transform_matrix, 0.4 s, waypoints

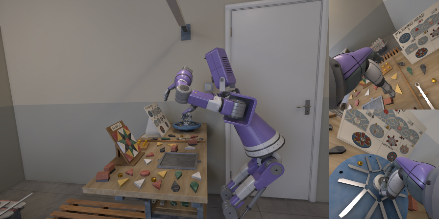R 427 -444 89, 0 1 -100, 97 -24 -1, 6, tips 17 32 106, 18 61 108, 6 43 65, -10 41 57. L 478 -79 343, 0 0 -100, -100 0 0, 96, tips 15 12 123, 21 -106 124, 4 -106 125, -13 -107 122. Base. Camera 228 1347 480, 22 -96 -15, -98 -21 -5
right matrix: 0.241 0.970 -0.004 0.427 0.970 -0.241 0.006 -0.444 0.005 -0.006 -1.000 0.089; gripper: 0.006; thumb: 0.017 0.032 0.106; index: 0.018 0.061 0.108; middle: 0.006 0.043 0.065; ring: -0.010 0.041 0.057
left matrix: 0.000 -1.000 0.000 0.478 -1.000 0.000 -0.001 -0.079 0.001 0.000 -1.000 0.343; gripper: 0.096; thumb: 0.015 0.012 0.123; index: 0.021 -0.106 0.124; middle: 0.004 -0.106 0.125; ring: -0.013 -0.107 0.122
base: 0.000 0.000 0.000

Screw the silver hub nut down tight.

right matrix: 0.882 0.472 -0.003 0.425 0.472 -0.882 0.005 -0.443 -0.001 -0.006 -1.000 0.088; gripper: 0.000; thumb: 0.018 0.041 0.102; index: 0.020 0.050 0.101; middle: 0.006 0.044 0.063; ring: -0.010 0.042 0.057
left matrix: 0.000 -1.000 0.000 0.479 -1.000 0.000 0.000 -0.078 0.000 0.000 -1.000 0.343
